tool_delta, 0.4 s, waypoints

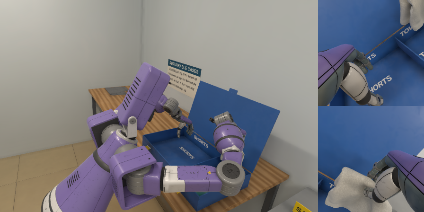R 434 554 907, 16 98 9, 86 -18 48, 8, tips 17 37 123, 24 61 125, 6 60 125, -10 43 56. L 190 598 1066, 0 100 0, -90 0 -44, 61, tips 15 -9 125, 21 -85 125, 4 -85 125, -13 -86 121. Base. Camera 789, 2 37 93, 100 -6 0

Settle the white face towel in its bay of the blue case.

R515503503498500500492t500512496i499492497m499494497r500499500 L481503500500500499501t500500500i500500500m500500500r500500500 B500500500
